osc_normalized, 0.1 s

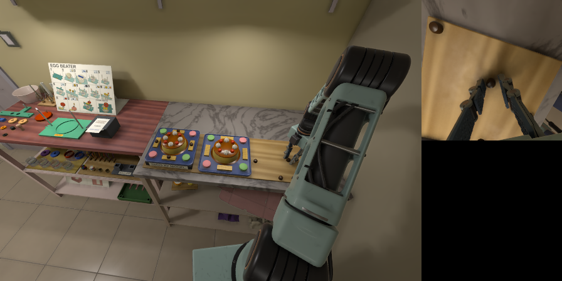R 468 -313 32, -1 1 -100, -94 -35 1, 29. Base. Camera 0 127 695, 69 -7 -72, -10 -99 0

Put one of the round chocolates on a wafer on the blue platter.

[0.000, 0.000, 0.000, 0.000, -0.006, 0.000, 0.73, 0.000, 0.000, 0.000]
